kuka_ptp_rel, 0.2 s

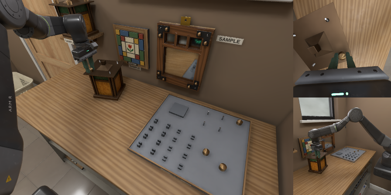R joints -38 59 45 0 76 126, 636 372 191, 0 0 -100, -100 -4 0, 24. Torso joints 521. Base. Camera 187 -252 596, 64 40 -66, 51 -86 -3

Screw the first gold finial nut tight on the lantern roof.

PTP_REL {A1 0.02, A2 -0.09, A3 0.07, A4 0.14, A5 -0.08, A6 14.35}
GRIP(0.2)
